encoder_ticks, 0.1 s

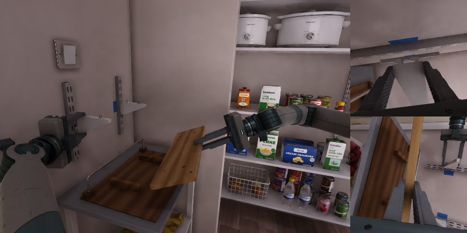R joints 88 28 -84 121 37 -46 -25, 624 124 951, 54 76 -36, 29 24 93, 16. L joints 70 56 -51 64 143 -40 22, 854 442 1025, 77 -64 0, 0 0 100, 58. Torso joints 511. Base. Camera 184 609 1238, 73 -62 -27, -64 -77 3
3051,2364,1090,3420,2473,1529,1761,16,2847,2689,1464,2775,3671,1589,2302,58,511,0,0,2048

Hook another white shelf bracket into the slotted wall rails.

3048,2366,1093,3423,2464,1530,1764,0,2852,2683,1462,2763,3672,1586,2299,48,511,0,0,2048
